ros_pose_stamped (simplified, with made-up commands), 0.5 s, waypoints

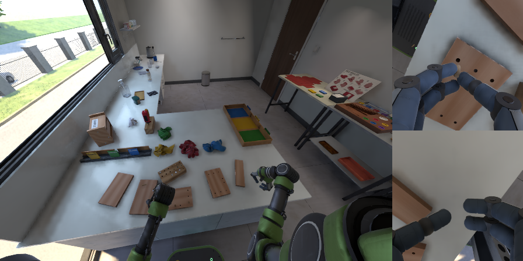R 434 -437 904, -3 -1 -100, -82 -58 3, 14, tips 0 -16 130, 12 15 130, -12 14 130. L 396 137 898, -6 0 -100, 88 47 -5, 0, tips 0 8 145, 12 -9 147, -12 -4 145. Base. Head -6 43. Camera 114 -9 1710, 72 -7 -69, -10 -99 0
right_pose: {position: {x: 0.4337, y: -0.4371, z: 0.9044}, orientation: {x: 0.888, y: -0.459, z: -0.011, w: 0.011}}
right_gripper: {position: 0.0135}
right_thumb: {thumb_x: 0.0000, thumb_y: -0.0160, thumb_z: 0.1295}
right_index: {index_x: 0.0115, index_y: 0.0149, index_z: 0.1304}
right_middle: {middle_x: -0.0115, middle_y: 0.0144, middle_z: 0.1305}
left_pose: {position: {x: 0.3964, y: 0.1372, z: 0.8981}, orientation: {x: -0.514, y: -0.857, z: 0.015, w: 0.025}}
left_gripper: {position: 0.0000}
left_thumb: {thumb_x: 0.0000, thumb_y: 0.0080, thumb_z: 0.1452}
left_index: {index_x: 0.0115, index_y: -0.0092, index_z: 0.1467}
left_middle: {middle_x: -0.0115, middle_y: -0.0041, middle_z: 0.1449}
base: {forward: 0.0000, left: 0.0000, turn_left: 0.000}
head: {pan: -0.103, tilt: 0.756}

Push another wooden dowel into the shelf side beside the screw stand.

right_pose: {position: {x: 0.4339, y: -0.4372, z: 0.9042}, orientation: {x: 0.888, y: -0.459, z: -0.011, w: 0.011}}
right_gripper: {position: 0.0136}
right_index: {index_x: 0.0115, index_y: 0.0155, index_z: 0.1309}
right_middle: {middle_x: -0.0115, middle_y: 0.0139, middle_z: 0.1299}
left_pose: {position: {x: 0.3947, y: 0.1377, z: 0.8769}, orientation: {x: -0.514, y: -0.857, z: 0.016, w: 0.026}}
left_thumb: {thumb_x: 0.0000, thumb_y: 0.0045, thumb_z: 0.1431}
left_index: {index_x: 0.0115, index_y: -0.0033, index_z: 0.1447}
left_middle: {middle_x: -0.0115, middle_y: -0.0037, middle_z: 0.1448}
